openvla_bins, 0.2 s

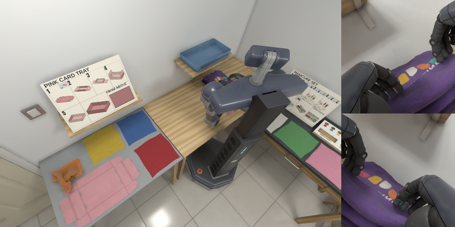R 579 -306 1649, -51 29 81, -63 -77 -12, 36, tips 15 21 125, 21 73 126, 4 73 125, -12 73 122, -28 75 109. L 478 -250 1606, -7 5 100, 29 96 -2, 37, tips 15 -21 124, 21 -73 125, 4 -73 125, -13 -74 122, -27 -76 110. Base. Camera 1225, 2 -58 -81

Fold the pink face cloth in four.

130 128 124 126 130 126 111 128 127 128 128 130 128 128 129 128 128 129 128 128 129 128 130 128 123 125 129 127 111 128 129 128 128 127 128 128 126 128 128 127 128 128 127 128 128 128 128
